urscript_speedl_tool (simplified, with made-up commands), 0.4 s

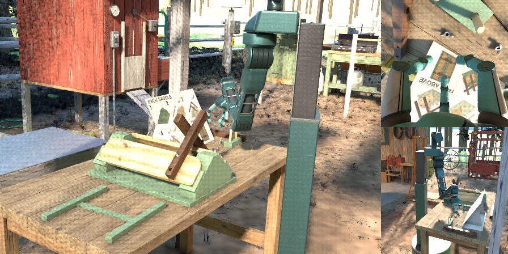R 158 541 2262, -31 93 17, -50 -1 -86, 54, tips 0 -36 153, 31 18 152, -31 18 153. Base. Camera 641, 1 25 97, 100 -4 0

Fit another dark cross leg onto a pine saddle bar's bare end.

speedl(in_tool([-0.002, 0.001, 0.002, 0.00, 0.00, 0.00]), a=5)
rq_move(161)
set_thumb([0.000, 0.000, 0.000])
set_index([0.000, 0.000, 0.000])
set_middle([0.000, 0.000, 0.000])
set_base([0.112, -0.005, -0.219])
